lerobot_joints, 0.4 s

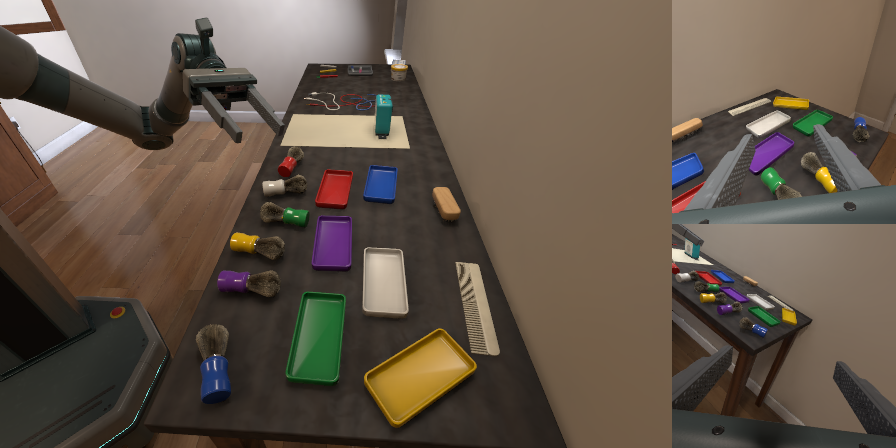R joints 39 24 -22 111 -102 68 -37, 640 -16 194, 31 90 -31, 94 -25 23, 128. L joints -27 37 65 131 -103 63 -3, 424 594 187, 95 -4 -32, 1 -99 16, 75. Torso joints 631. Camera 938 327 439, -57 50 -65, 66 75 -1
{"right_j1.pos": 39.4, "right_j2.pos": 23.5, "right_j3.pos": -22.3, "right_j4.pos": 111.0, "right_j5.pos": -101.7, "right_j6.pos": 67.7, "right_j7.pos": -37.1, "right_grip.pos": 100, "left_j1.pos": -27.1, "left_j2.pos": 36.8, "left_j3.pos": 65.1, "left_j4.pos": 130.8, "left_j5.pos": -102.6, "left_j6.pos": 63.5, "left_j7.pos": -2.7, "left_grip.pos": 59, "t1.pos": 631.2}

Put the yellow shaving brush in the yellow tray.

{"right_j1.pos": 39.4, "right_j2.pos": 23.5, "right_j3.pos": -22.3, "right_j4.pos": 111.0, "right_j5.pos": -101.7, "right_j6.pos": 67.7, "right_j7.pos": -37.1, "right_grip.pos": 100, "left_j1.pos": -25.4, "left_j2.pos": 43.2, "left_j3.pos": 53.8, "left_j4.pos": 135.2, "left_j5.pos": -117.3, "left_j6.pos": 74.0, "left_j7.pos": 22.1, "left_grip.pos": 59, "t1.pos": 631.3}
